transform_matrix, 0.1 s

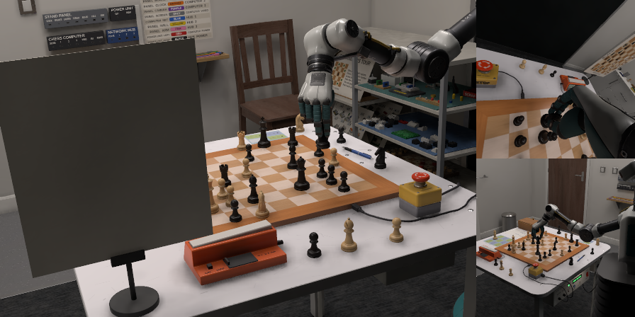R 662 -299 170, 0 0 -100, 83 56 0, 8, tips 15 34 125, 24 55 126, 6 58 125, -10 41 59, -21 41 53. Base. Camera 1660 635 591, -58 -74 -33, -77 63 -7
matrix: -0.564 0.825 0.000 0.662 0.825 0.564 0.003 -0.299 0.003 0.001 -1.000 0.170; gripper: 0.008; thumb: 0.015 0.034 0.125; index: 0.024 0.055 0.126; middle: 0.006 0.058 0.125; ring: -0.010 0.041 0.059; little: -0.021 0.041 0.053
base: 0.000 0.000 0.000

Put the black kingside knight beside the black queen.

matrix: -0.543 0.840 -0.001 0.662 0.840 0.543 0.004 -0.303 0.004 0.001 -1.000 0.170; gripper: 0.000; thumb: 0.015 0.041 0.123; index: 0.023 0.052 0.124; middle: 0.006 0.054 0.124; ring: -0.010 0.042 0.059
